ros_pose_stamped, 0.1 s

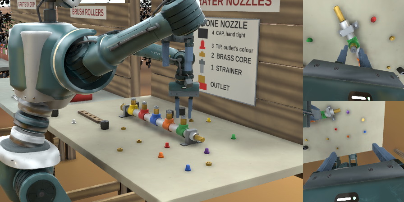R 353 -220 315, 0 0 -100, 0 -100 0, 110. L 509 -50 99, 0 -1 -100, -78 62 0, 33. Base. Camera -441 -1351 499, 52 83 -21, 85 -53 0
right_pose: {position: {x: 0.3534, y: -0.2204, z: 0.3155}, orientation: {x: -1.000, y: 0.000, z: 0.000, w: 0.000}}
right_gripper: {position: 0.1100}
left_pose: {position: {x: 0.5089, y: -0.0499, z: 0.0988}, orientation: {x: 0.435, y: -0.900, z: 0.002, w: 0.002}}
left_gripper: {position: 0.0332}
base: {forward: 0.0000, left: 0.0000, turn_left: 0.000}

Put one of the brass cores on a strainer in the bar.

left_pose: {position: {x: 0.5089, y: -0.0500, z: 0.1078}, orientation: {x: 0.435, y: -0.900, z: 0.002, w: 0.002}}
base: {forward: -0.0001, left: 0.0000, turn_left: 0.000}
